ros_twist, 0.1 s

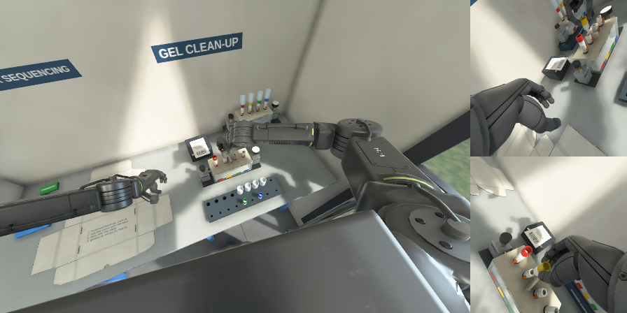R 515 -68 987, -1 0 -100, 88 47 -1, 12, tips 13 26 104, 20 51 105, 5 51 105, -8 36 48, -18 35 43. L 417 196 983, 0 0 -100, -95 30 0, 28, tips 13 -19 105, 20 -60 106, 5 -60 105, -8 -34 55, -18 -33 50. Base. Head -14 56. Camera 123 -16 1532, 54 -14 -83, -24 -97 0

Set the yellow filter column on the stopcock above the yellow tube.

right_twist: {linear: {x: -0.001, y: -0.004, z: -0.024}, angular: {x: -0.01, y: 0.03, z: -0.04}}
right_gripper: {position: 0.000}
right_thumb: {thumb_x: 0.000, thumb_y: 0.000, thumb_z: 0.000}
right_index: {index_x: 0.000, index_y: 0.000, index_z: 0.000}
right_middle: {middle_x: 0.000, middle_y: 0.000, middle_z: 0.000}
right_ring: {ring_x: 0.000, ring_y: 0.000, ring_z: 0.000}
right_little: {little_x: 0.000, little_y: 0.000, little_z: 0.000}
left_twist: {linear: {x: 0.000, y: 0.000, z: 0.000}, angular: {x: 0.00, y: 0.00, z: 0.00}}
left_gripper: {position: 0.028}
left_thumb: {thumb_x: 0.000, thumb_y: 0.000, thumb_z: 0.000}
left_index: {index_x: 0.000, index_y: 0.000, index_z: 0.000}
left_middle: {middle_x: 0.000, middle_y: 0.000, middle_z: 0.000}
left_ring: {ring_x: 0.000, ring_y: 0.000, ring_z: 0.000}
left_little: {little_x: 0.000, little_y: 0.000, little_z: 0.000}
cmd_vel: {linear: {x: 0.000, y: 0.000}, angular: {z: 0.00}}
head: {pan: 0.00, tilt: 0.00}
